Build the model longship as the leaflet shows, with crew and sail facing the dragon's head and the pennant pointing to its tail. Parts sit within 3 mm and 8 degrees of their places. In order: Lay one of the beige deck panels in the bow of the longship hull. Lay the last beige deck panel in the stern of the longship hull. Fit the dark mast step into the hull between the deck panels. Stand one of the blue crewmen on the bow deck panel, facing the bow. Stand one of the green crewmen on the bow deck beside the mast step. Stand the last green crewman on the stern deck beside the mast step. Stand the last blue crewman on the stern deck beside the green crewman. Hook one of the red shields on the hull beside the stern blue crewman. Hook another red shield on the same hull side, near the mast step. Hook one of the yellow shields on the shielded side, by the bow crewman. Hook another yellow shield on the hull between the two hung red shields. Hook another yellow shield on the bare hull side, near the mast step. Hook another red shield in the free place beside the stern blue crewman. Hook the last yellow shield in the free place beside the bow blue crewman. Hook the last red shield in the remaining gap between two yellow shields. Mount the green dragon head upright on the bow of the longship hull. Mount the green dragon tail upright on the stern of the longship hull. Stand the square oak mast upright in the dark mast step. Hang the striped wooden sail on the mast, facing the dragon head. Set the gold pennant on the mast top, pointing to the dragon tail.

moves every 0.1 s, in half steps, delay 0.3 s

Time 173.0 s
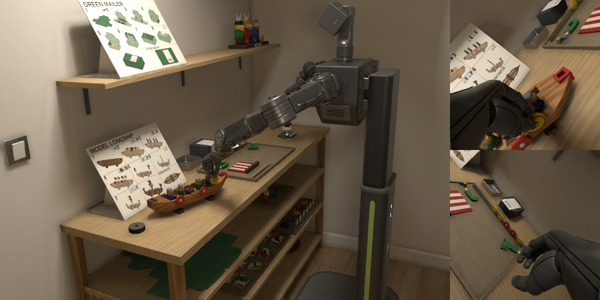C518 R581617804500600500403500526018t512524605i520554605m505555605r492534555l482533550e679576803 L482656656500600500568500427001t513467605i520452605m506453605r491464547l482465543e537576587

hold
hold
L499500502505502496500
L497500501511504495500
L496500502513504495500
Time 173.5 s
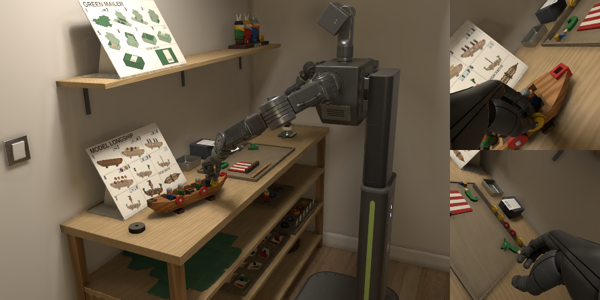C518 R581617804500600500403500526018t512524605i520554605m505555605r492534555l482533550e679576803 L482657656500600500568500427001t513467605i520452605m506453605r491464547l482465543e537576587

hold
L498500499e494492501
L501500498501498498500e492490504
Le495492504
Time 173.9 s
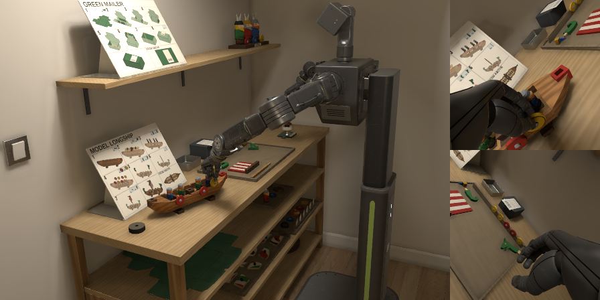C518 R581617804500600500403500526018t512524605i520554605m505555605r492534555l482533550e679576803 L481657657503600506567502425001t513467605i520452605m506453605r491464547l482465543e537577587

hold
hold
L501498498
hold
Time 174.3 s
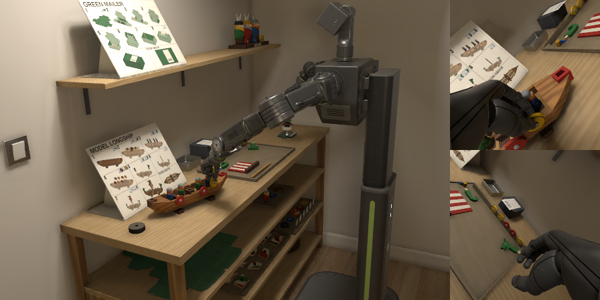C518 R581617804500600500403500526018t512524605i520554605m505555605r492534555l482533550e679576803 L481657657504600507567502426001t513467605i520452605m506453605r491464547l482465543e536575588

hold
L501492498
L503484499
L501478498e501488496
Re498496503 L501478498e500482500
Re498496503 L500478500e497478501
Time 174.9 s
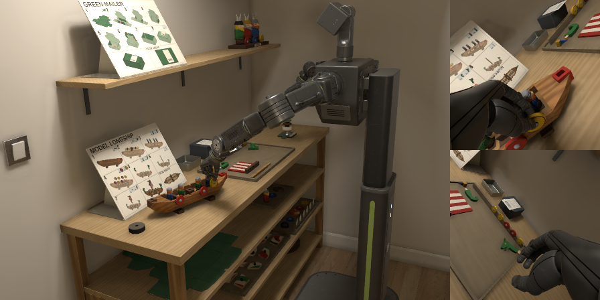C518 R581617804500600500403500526018t512524605i520554605m505555605r492534555l482533550e679576803 L481656657504600507567502426001t513467605i520452605m506453605r491464547l482465543e536575588

L500480500i498507497m499506497e498482499
Re499496502 L501484498e500486500
hold
hold
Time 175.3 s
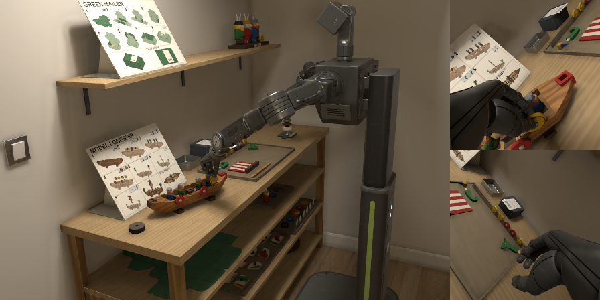C518 R581617804500600500403500526018t512524605i520554605m505555605r492534555l482533550e679575803 L481652657504600507567503426001t513467605i520452605m505453605r491464547l482465543e536572587

hold
hold
L502490501
Re499500502 L502482501e502492497
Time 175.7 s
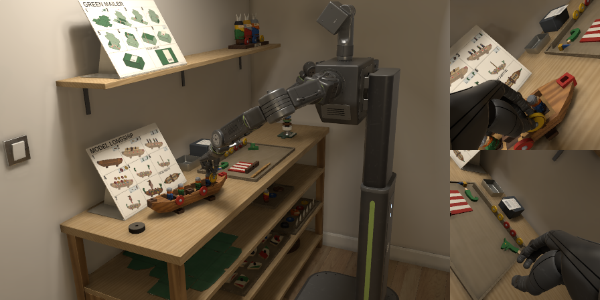C518 R581617804500600500403500526018t512524605i520554605m505555605r492534555l482533550e679575803 L481651657504600507567502426001t513467605i520452605m505453605r491464547l482465543e537571587

L502482501
hold
hold
hold
L507510497498504506500
